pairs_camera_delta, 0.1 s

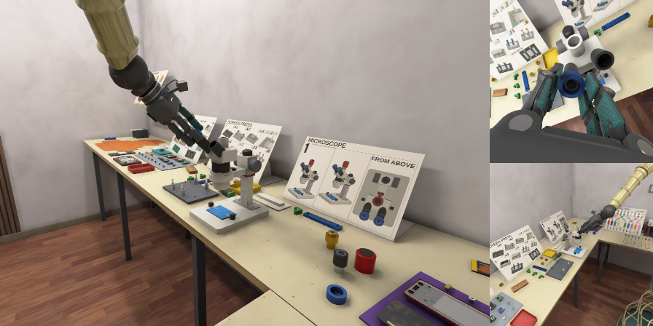R -153 -88 756, 53 57 63, 8 70 -71, 36. Base. Camera 393, 2 -97 -25

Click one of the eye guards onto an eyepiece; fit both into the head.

position x=+0 y=+0 z=+0 rotation rx=+0.0 ry=-0.1 rz=+0.0 grip=+13 | base forward=+0 left=+0 turn_left=+0.0
